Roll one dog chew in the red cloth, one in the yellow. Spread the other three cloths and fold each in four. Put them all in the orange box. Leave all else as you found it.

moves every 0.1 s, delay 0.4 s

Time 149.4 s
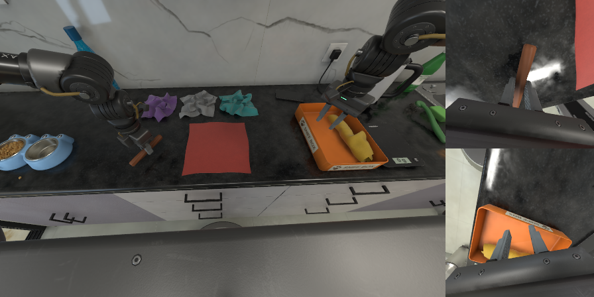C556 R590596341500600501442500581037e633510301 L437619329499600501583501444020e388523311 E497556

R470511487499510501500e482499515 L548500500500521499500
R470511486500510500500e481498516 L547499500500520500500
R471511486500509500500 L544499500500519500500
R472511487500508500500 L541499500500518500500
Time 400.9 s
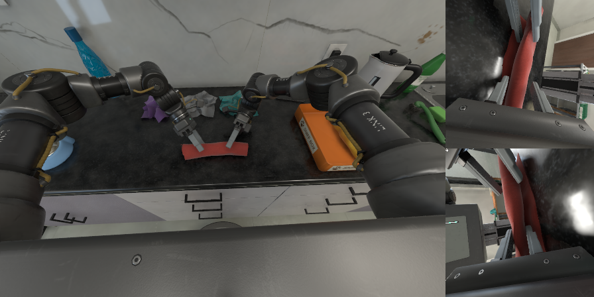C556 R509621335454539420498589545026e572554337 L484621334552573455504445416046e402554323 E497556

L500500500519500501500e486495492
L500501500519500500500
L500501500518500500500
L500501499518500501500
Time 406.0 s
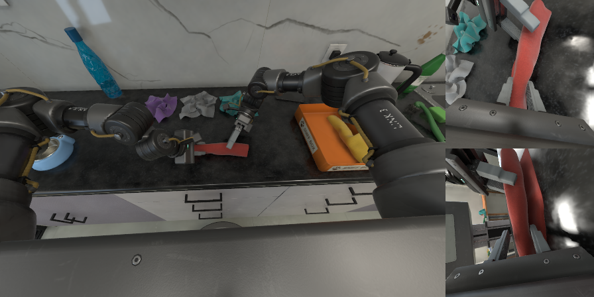C556 R509621334453553429496579561043e582551337 L485623335548575546504550414027e390560316 E497556

R500499501517500501506
R500500501517501501500
R501500500518501501500
R501500500519500501500
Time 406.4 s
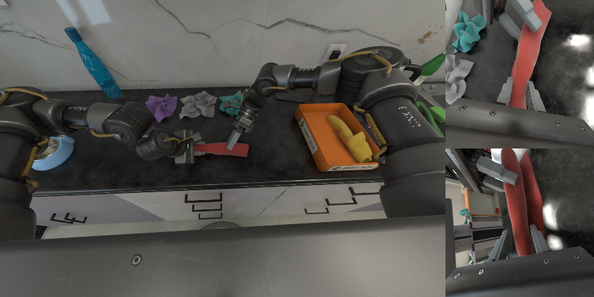C556 R509621335453566442495564577046e589547335 L485622335547575546504550413027e391559316 E497556

R501499500519500501500
R500500500518500501500
R500501500518500501500e511490496
R500501500518500501500
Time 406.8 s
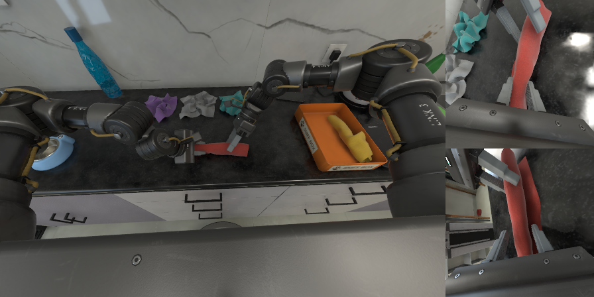C556 R510621335452577459495544590049e596544333 L485622335547575546504550413027e390559316 E497556

R500500500519500501500
R500501499518500501500
R500501500518500501500
R500501500518500501500
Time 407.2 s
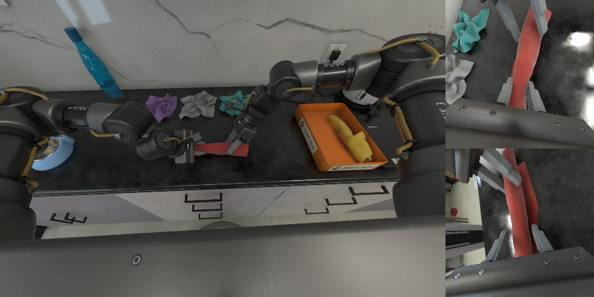C556 R510621335450584480494520598049e601540332 L485623335547575546504550413027e391560316 E497556

R499501500518500501500
R499501500517500501500
R499501500516500501500
R500501501515501501500
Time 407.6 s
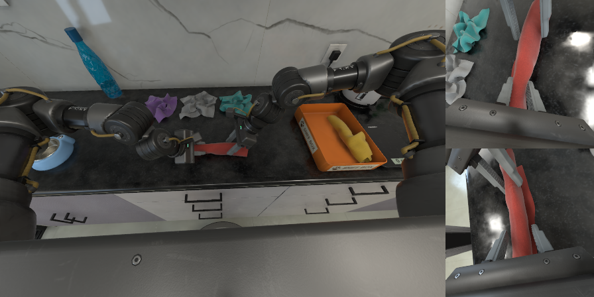C556 R509621335449586501494495600049e603540331 L485623335547575546504550413027e390560317 E497556

R499502501515501501500e495503502
R499501501515500500500
R499501501514500500500
R499501501512500501500
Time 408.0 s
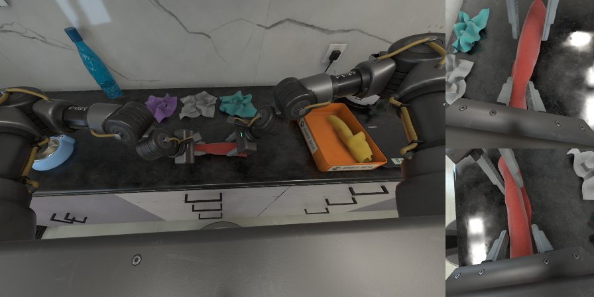C556 R509622335448583520495473596049e603541331 L485623335547575546504550413027e391560317 E497556

R499501501511500501500
hold
R500500500503500500500
hold
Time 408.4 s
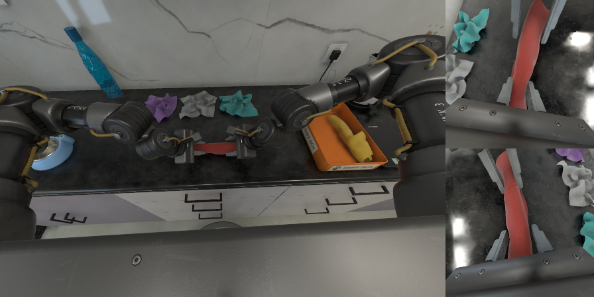C556 R509622336448577535495456590049e601543332 L485622335547575546504550413027e391559317 E497556

hold
hold
R500500500500500500496
hold
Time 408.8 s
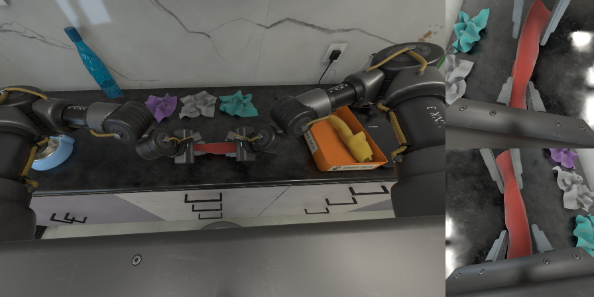C556 R509622336447575540495450587049e600545332 L485622335547575546504550413027e391559317 E497556

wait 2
R500500500500500500496
hold
R500500500500500500496
hold
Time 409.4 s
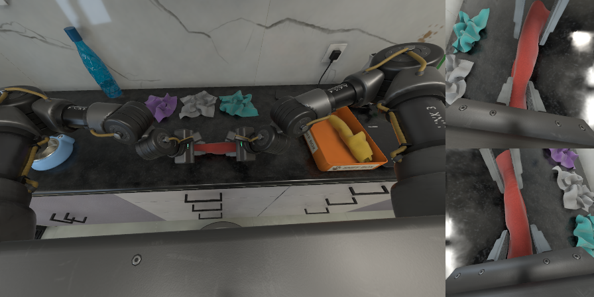C556 R509622336447575540495450587045e600545332 L485622335547575546504550413027e391559317 E497556

R500500499500500500496
hold
R500500500500500500496
hold
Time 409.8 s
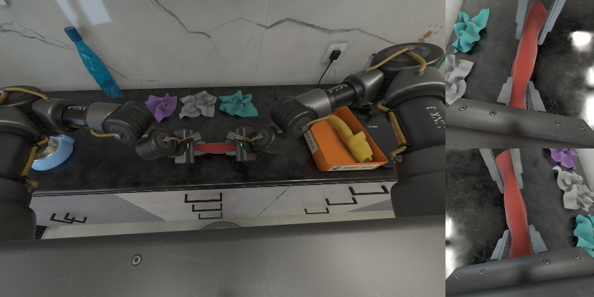C556 R509622336447575540495450587037e600545332 L485622335547575546504550413027e391559317 E497556

R500499500500500500496
hold
R500500499500500500496
hold
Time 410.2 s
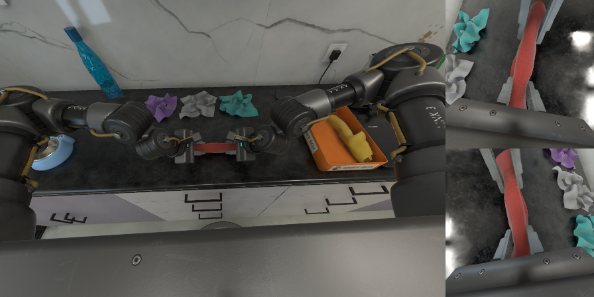C556 R509622336447575540495450587029e600545332 L485622335547575546504550413027e391559317 E497556

hold
hold
hold
hold
R500500500495499499500 L500499500495500499500
